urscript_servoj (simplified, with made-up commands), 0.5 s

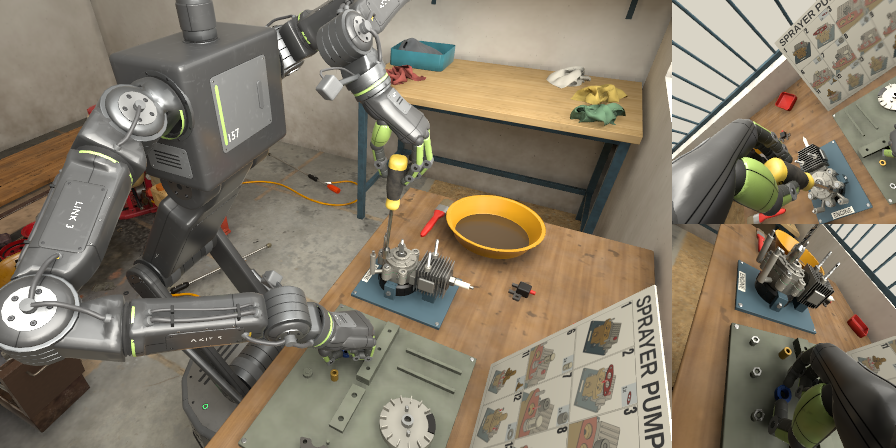R joints 42 63 -66 108 78 -40 -21, 419 -207 827, 1 4 -100, 54 84 4, 7, tips 18 31 106, 18 62 107, 6 44 69, -10 40 61, -21 39 56. L joints 122 8 -101 103 87 -85 96, 429 -41 1115, -8 7 -99, -99 -7 7, 22, tips 15 -28 124, 21 -65 125, 4 -66 125, -13 -61 121, -28 -62 109. Torso joints 447. Base. Camera 627 -635 1476, -37 71 -60, 89 45 -2
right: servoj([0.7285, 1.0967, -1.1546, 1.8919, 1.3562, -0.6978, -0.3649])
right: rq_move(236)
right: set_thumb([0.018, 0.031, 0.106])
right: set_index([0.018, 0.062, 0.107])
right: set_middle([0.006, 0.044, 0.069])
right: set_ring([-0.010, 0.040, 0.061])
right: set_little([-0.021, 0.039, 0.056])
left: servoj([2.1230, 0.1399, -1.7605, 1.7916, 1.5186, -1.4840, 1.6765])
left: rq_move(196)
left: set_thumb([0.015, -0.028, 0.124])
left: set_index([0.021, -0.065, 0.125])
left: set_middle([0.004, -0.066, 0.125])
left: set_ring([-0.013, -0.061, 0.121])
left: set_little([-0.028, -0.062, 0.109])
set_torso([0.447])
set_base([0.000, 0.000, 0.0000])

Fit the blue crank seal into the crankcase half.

right: servoj([0.7432, 1.1116, -1.1433, 1.9166, 1.3647, -0.7193, -0.3504])
right: rq_move(255)
right: set_thumb([0.018, 0.035, 0.104])
right: set_index([0.019, 0.056, 0.105])
right: set_middle([0.006, 0.044, 0.065])
right: set_ring([-0.010, 0.041, 0.057])
right: set_little([-0.021, 0.041, 0.052])
left: rq_move(236)
left: set_thumb([0.016, -0.049, 0.117])
left: set_index([0.020, -0.053, 0.122])
left: set_middle([0.004, -0.058, 0.122])
left: set_ring([-0.013, -0.062, 0.121])
set_base([0.000, 0.000, 0.0004])
